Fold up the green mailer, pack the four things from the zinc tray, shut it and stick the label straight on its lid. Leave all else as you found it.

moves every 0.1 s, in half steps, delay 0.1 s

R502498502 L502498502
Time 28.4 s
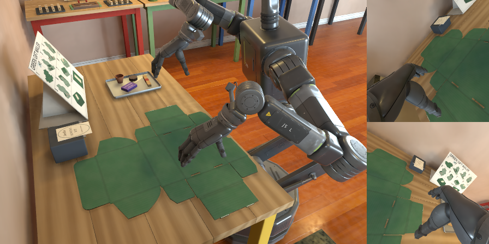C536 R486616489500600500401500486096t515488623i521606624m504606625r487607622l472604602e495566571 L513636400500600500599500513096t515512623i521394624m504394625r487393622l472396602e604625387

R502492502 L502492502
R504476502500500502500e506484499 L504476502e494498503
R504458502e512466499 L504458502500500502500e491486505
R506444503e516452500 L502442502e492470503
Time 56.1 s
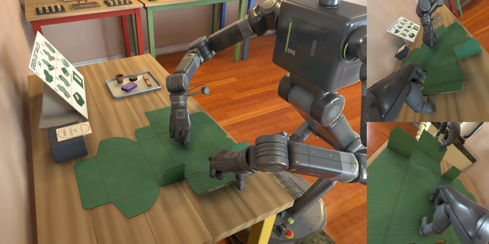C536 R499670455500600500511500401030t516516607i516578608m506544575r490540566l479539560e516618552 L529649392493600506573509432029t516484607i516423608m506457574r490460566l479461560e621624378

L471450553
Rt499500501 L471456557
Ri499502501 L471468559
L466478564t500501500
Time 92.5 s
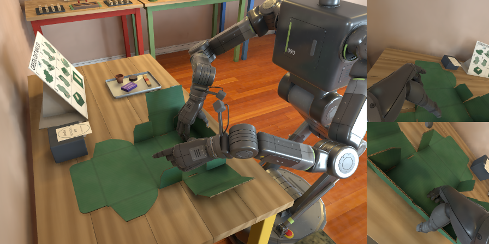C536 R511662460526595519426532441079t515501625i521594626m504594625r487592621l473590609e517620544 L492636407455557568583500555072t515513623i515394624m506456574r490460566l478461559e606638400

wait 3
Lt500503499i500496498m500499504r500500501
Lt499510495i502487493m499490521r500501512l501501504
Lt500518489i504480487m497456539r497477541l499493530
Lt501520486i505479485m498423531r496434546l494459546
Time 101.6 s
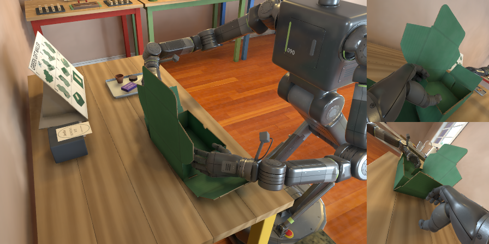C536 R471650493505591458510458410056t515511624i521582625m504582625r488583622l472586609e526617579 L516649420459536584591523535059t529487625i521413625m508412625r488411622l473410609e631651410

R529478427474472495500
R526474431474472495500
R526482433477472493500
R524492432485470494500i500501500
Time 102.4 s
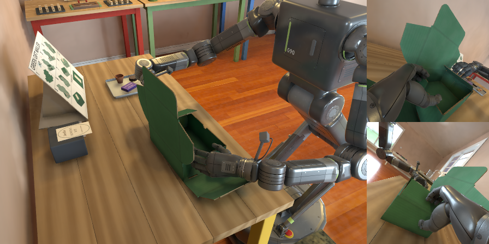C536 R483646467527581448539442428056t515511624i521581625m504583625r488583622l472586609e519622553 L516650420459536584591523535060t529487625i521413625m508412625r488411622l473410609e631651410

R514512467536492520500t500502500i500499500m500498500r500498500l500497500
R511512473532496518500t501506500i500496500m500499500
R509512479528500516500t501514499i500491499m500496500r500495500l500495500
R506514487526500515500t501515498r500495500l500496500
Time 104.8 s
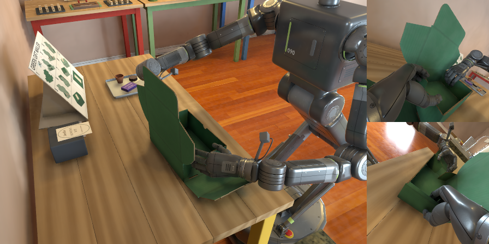C536 R483659466500600500556500417007t516539621i520559623m504562623r488563622l472565609e513612545 L516650420459536584591523535060t530487625i521413625m508411625r488411622l473410609e631651410

Rt501513495i500491497m500496499l500497500
Rt501514495i500490497
R500502496t502516494i500488496m500496499r500498500l501498500
R500510496t501515494
R500516496t501512496i499491497m500497500r500498500l500498500
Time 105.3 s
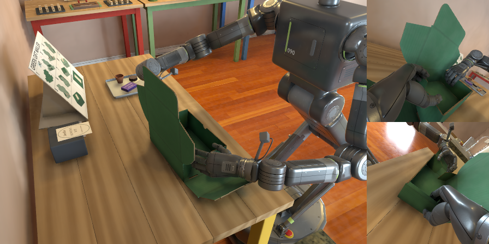C536 R483659466500600500556500417004t516539622i521558624m504559623r488559622l472561609e513612545 L516650420459536584591523535060t530487625i521413625m508411625r488411622l473410609e631651410

R500524496t500509497i499495498m500499500
R500530498t500507498i499496499l500499500 L500516500
R500532498t500506499i500495499 L500494500
R500528498t500505499i500496499 L500474500498500498500t491507500
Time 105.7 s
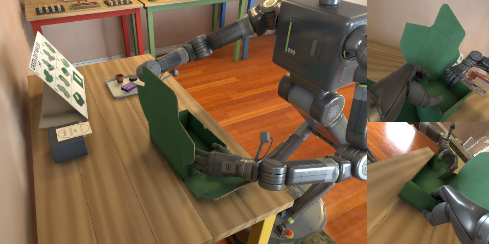C536 R483661466500600500556500417005t515538622i520558623m504558623r488558622l472559609e513613544 L516649420459536584591523535060t529487625i521413625m508411625r488411622l473410609e631651410

R500524498i500495499 L502460502495498495500t491506500
R502520500r500498500l500499500 L503454508489498491500t494503500i500499500r500501500
Ri500496499 L504458515484496482500
Ri500497499m500500501 L504466519479494475500
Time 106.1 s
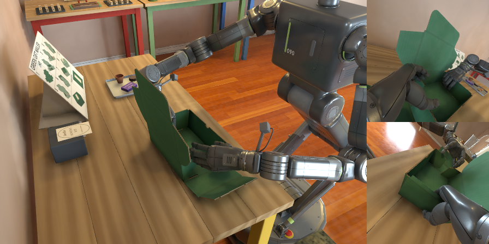C536 R483666466500600500556500417006t515537623i521557624m504558623r488557622l472559609e514615544 L517643420460541582591520535067t517494625i521412625m504412625r488411622l473410609e632649406

Rr500498499l500499500 L504472521477492471500
L504474521477492471500
L504474521477494471500
L504474519475494471500
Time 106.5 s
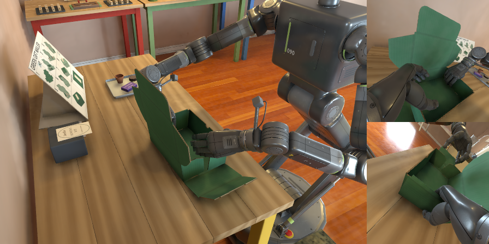C536 R483666466500600500556500417006t515537623i521557624m504558624r488556622l472558609e514615544 L518638424466560572592508537068t515495625i521412625m504412625r488411622l473410609e628645399

Rt500506499 L504474519476492469500
L503476525475494471500
L500476534475498471500
Rt500507498m500499500l500499500 L496482546475502473500
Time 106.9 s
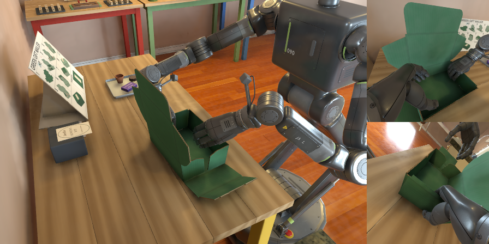C536 R483666466500600500556500417006t515536623i521557624m504558624r488556622l472558609e514615544 L518634427477577559591495542068t515495625i521412625m504412625r488411622l473410609e617640395

R502506502i500497500 L493484560475506473500
L487490573475510473500
L484492587475514473500e400454530
L481494592475518475500e402440526
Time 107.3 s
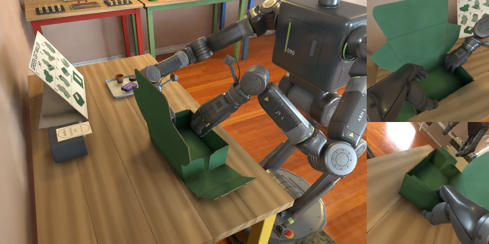C536 R483666466500600500556500417006t515536624i521557624m504558624r488556621l472557609e514615543 L518631438494589545590485540068t515495625i521412625m504412625r488411622l473410609e599632397

L481494594477518475500e404424525
L481496592477518475500e408416529
L483496595477518475500e410412542
L481498592479518475500e417412554
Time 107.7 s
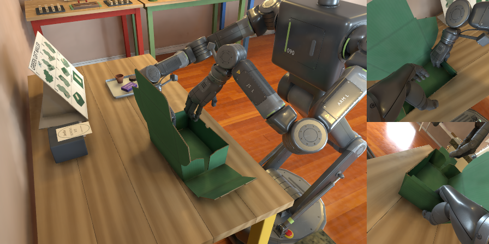C536 R483666466500600500556500417006t515536624i521557624m504558624r488556621l472557609e514615543 L514631456516595528591475533068t515495625i521412625m504412625r488411622l473410609e579618403

L479502588481516478500e428416564
L476514582484512484500e442426566
L473532575491506491500e459444559
L475536553496502498500e475466543
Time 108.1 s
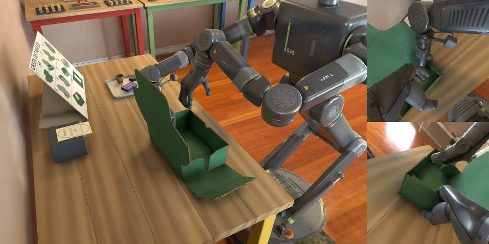C536 R483666466500600500556500417006t515536624i521557624m504558624r488556621l472557609e514615543 L510632474533594512590465527068t515495625i521412625m504412625r488411622l473410609e564601415

L485520526e489484521
L497504506
L502498498
hold
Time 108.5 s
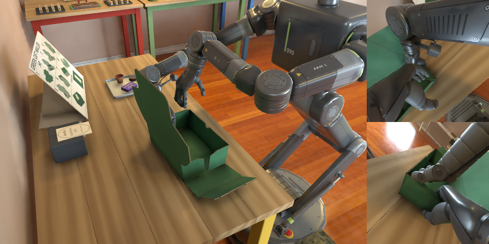C536 R483666466500600500556500417006t515536624i521557624m504558624r488556621l472557609e514615543 L507637481534593510589464527068t515495625i521412625m504412625r488411622l473410609e561596421

hold
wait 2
L504496498
hold
hold
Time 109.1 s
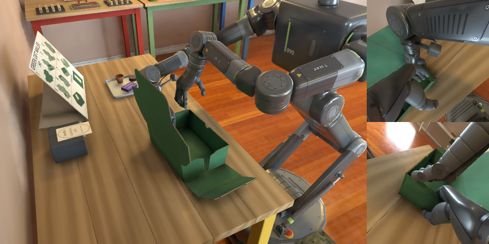C536 R483666466500600500556500417006t515536624i521557624m504558624r488556621l472557609e514615543 L507637481534593510589464527068t515495625i521412625m504412625r488411622l473410609e561597421

hold
L504508500
L508516501e500498496
L508520501e499492494
L504516498e499490494
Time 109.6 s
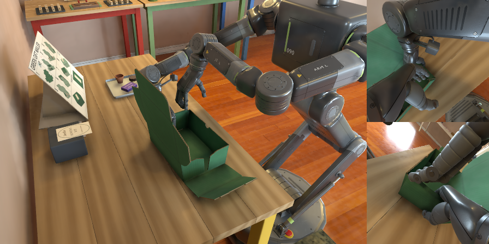C536 R483666466500600500556500417006t515536624i521557624m504558624r488556621l472557609e514615543 L508639481534593510589464527068t515495625i521412625m504412625r488411622l473410609e561597421

L504518498e500496496
L506520497e501498494
L508526497e501500494
L512532497e501500494
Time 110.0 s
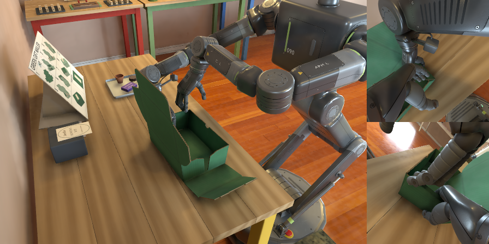C536 R483666466500600500556500417006t515536624i521557624m504558624r488556621l472557609e514615543 L507642481533594510590466527067t515495625i521412625m504414623r488411622l473410609e561595419

L514534498m499496503e503502494
L516536498e503506494
L518540498e502508496
L520542498m499493505e502508496
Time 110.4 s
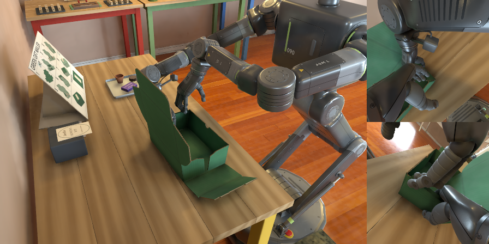C536 R483666466500600500556500417006t515536624i521557624m504558624r488556622l472557609e514615543 L507643481530595509591469527065t515495625i521412625m505418621r488411622l473410609e561592418

L520542498m499491507
L520536498m499489508
L518522500m498488508
L514504502m498486508
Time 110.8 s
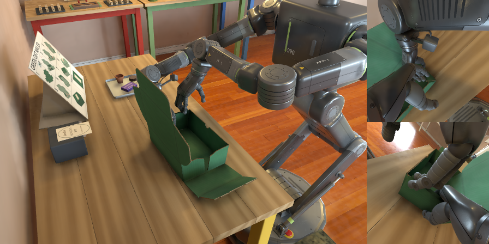C536 R483666466500600500556500417006t515537624i521557624m504558624r487556622l472557609e514615543 L507643480529595508592470527064t515495625i521412625m505419621r488411622l473410609e561591417

Rt500508498m500498500r500498499l500499500 L510488503m498486507
L506472499m499486505
L512458483m499488503e500460482
L521448462m500494500e509446457
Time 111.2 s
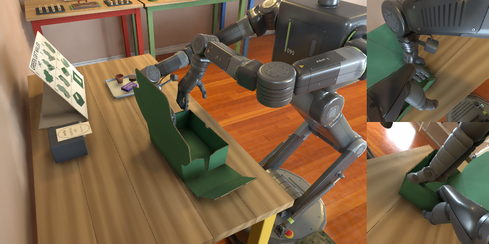C536 R483666466500600500556500417005t515536624i521557624m504557625r487556621l472556609e514615543 L508639481533594509590466527071t515495625i521412625m503406629r488411622l473410609e560589418

L532452435504502502500m501504498e527462427
L537468414505506509500m501508497e546490405
L531486397508510519500m501508497
L523500394511514527500
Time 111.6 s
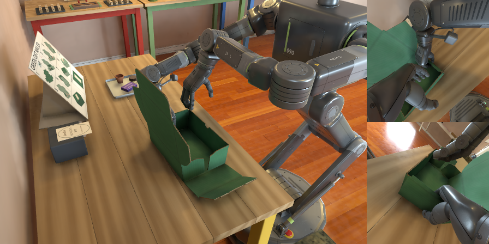C536 R483666466500600500556500417005t515537624i521557624m504557625r487556621l472556609e514615543 L514631467530595511592469524069t515495625i521412625m504409627r488411622l473410609e565582404

L518508387512516532500
L517510389512516532500
L516510387512514534500
L515508395510514531500
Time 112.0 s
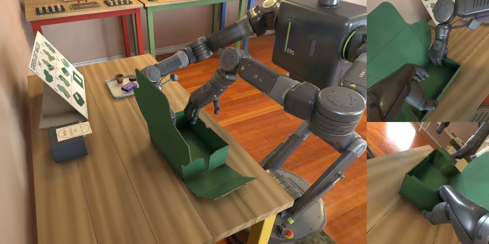C536 R483666466500600500556500417005t515537624i521557624m504557625r487556621l472556609e514615544 L516633445510598517599488512068t515495625i521412625m504412625r488411622l473410609e584587381

L510506431506508521500
L505500474
hold
L500500502500500498500
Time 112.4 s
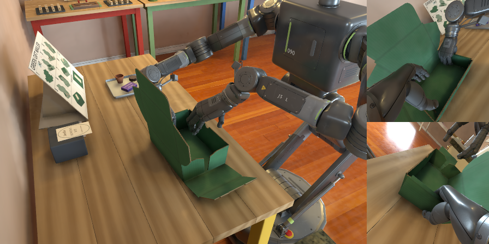C536 R483666466500600500556500417005t515536624i521556624m504557625r487556621l472556609e514615544 L517634433498598520600501507068t515495625i521412625m504412625r488411622l473410609e601591371

L500500502
hold
L497496524499498494500
L491494561494492483500
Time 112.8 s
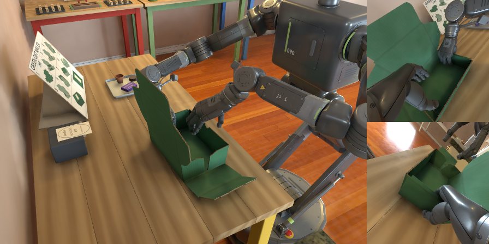C536 R483666466500600500556500417005t515536624i521557624m504557625r487556621l472556609e514615543 L517634434499598521600500507068t515495625i521412625m504412625r488411622l473410609e601591371

L484490597491488475500
L481490607489486471500
L483490607489486471500e392470596
L483490605489486471500
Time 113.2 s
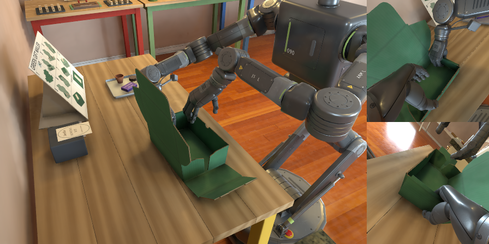C536 R483666466500600500556500417005t515536624i521557624m504557625r487556621l472556609e514615543 L514632452515598516597483515068t515495625i521412625m504412625r488411622l473410609e583589383

Rt499509497i500498500m501498499 L484492601489488473500
L482496599491490475500
L479508588492492483500e446484600
L475524572497494492500e462492582
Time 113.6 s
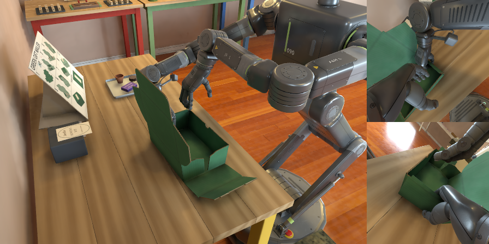C536 R483666466500600500556500417005t515537624i521557625m504557624r487556621l472556609e514615543 L511631472532594511591466525068t515495625i521412625m504412625r488411622l473410609e565584405

L478534548498498498500e479504556
L487534525
L497528508
L502524500
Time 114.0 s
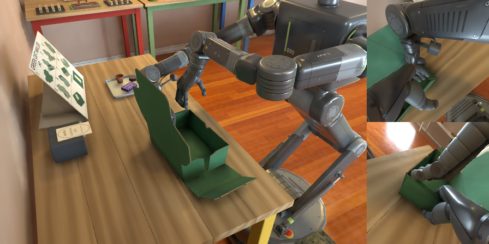C536 R483666466500600500556500417005t515537624i521557625m505557625r487556621l472556609e514614543 L507638481535593510589464527068t515495625i521412625m504412625r488411622l473410609e560584418

L502522498
L504520497
L506522497
L510528497
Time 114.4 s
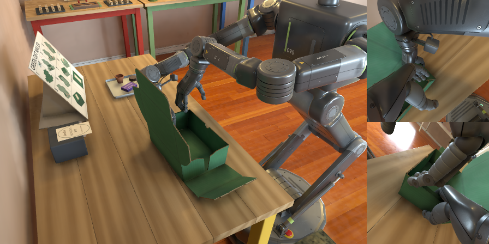C536 R483666466500600500556500417005t515537624i521557625m505557625r487556621l472556609e514614543 L507642481533594510590465527067t515495625i521412625m504414624r488411622l473410609e560586418

L512528497m500496502
hold
L514522500
Lm499493505
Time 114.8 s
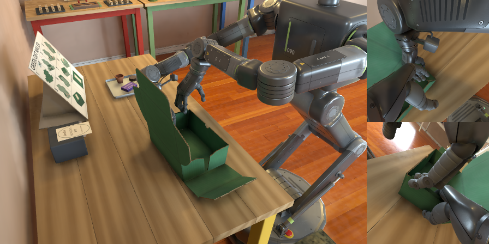C536 R483666466500600500556500417005t515537624i521557625m505557625r487556621l472556609e514614543 L507643480531595509591468527065t515495625i521412625m505417622r488411622l473410609e560587417

Lm499492505
L514522500m499491506
L516530500m499489506
L518538498m498487506
L520546498m498485506
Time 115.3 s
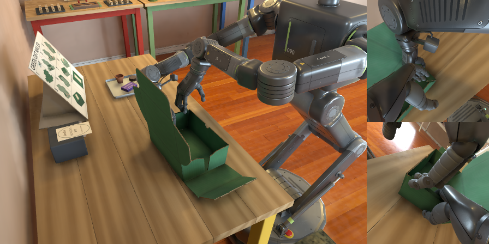C536 R483666466500600500556500417005t515537624i521557625m505557625r487556621l472556609e514614543 L507643480530595509591469527065t515495625i521412625m504418623r488411622l473410609e560587417

Rt500508497m500497498 L523552497m498484506
Lm498483506
L523546497
R500500498500500500500 L498500498500500500500m498482506
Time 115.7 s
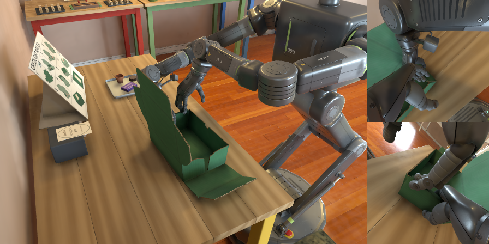C536 R483666466500600500556500417005t515536624i521556625m504557624r487556621l472556609e514614543 L506643480528596508592471527064t515495625i521412625m504419622r488411622l473410609e561588417

Lm498481506
Lm499479504
Lm500482501
Lm500481501
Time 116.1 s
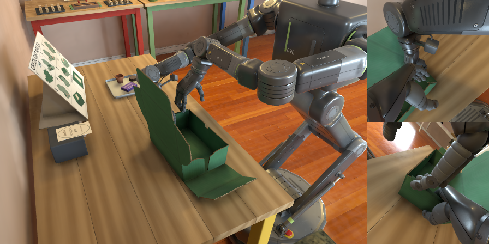C536 R483666466500600499556499417005t515536624i521556625m504557624r487556621l472556609e514615543 L506642480526596507593473527066t515495625i521412625m503415627r488411622l473410609e560587417

L507500495m500481500
L507480491503500494500
L515464474505498491500m500482499
L532454453506498487500m500497499
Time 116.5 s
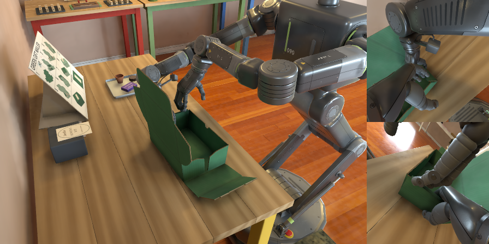C536 R483666466500600499556499417005t515536624i521556625m504557624r487556621l472556609e514615543 L506640480528596508592471527074t515495625i521412625m503399627r488411622l473410609e561586416

R502500500 L542460433507502491500m500511499
L538474418508506501500m500515499e545494413
L529490407511508511500e560504401
L522500402512512522500e575514396
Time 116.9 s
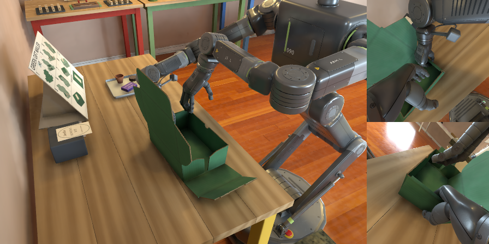C536 R483665466500600499556499417005t515536624i521557625m504557624r487556621l472556609e514614543 L513633466531594512591467524070t515495625i521412625m504409626r488411622l473410609e566584403

L518508399511512527500e589524398
L516508397510514531500e600524403
L516508397510514531500
L516510399511514529500
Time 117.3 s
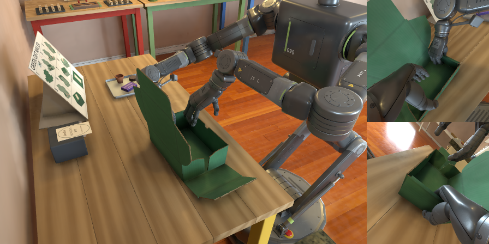C536 R483666466500600499556499417005t515536624i521557625m504557624r487556621l472556609e514614543 L516635445513598518598485513068t515495625i521412625m504411626r488411622l473410609e584588382

L514508419509510523500
L507504457
hold
hold
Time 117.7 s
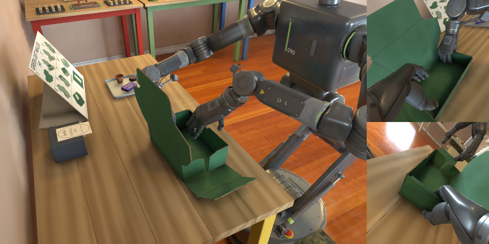C536 R483666465500600500556500417005t515536624i521557625m504557624r487556621l472556609e514614543 L517636432501597522600497507068t515495625i521412625m504411626r488411622l473410609e601592371

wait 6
Li500499500
Lt500504500i500495501m500498500r500499500
Lt500510500i500489500m500492500r500494500l500497499
L502500502t500515499i500488500m500486500r500490500l500492497
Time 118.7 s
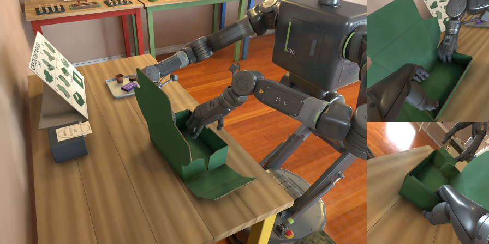C536 R483666465500600500556499417005t515536624i521557625m504557624r487556621l472556609e514614543 L517636432502598522600497507070t515495625i521410626m504411626r488411622l473410609e601592371

Lt500514498i500489498m500485500r500485500l500489495
Li500493498r500490500l500492496
Lr500492499l499492496
hold
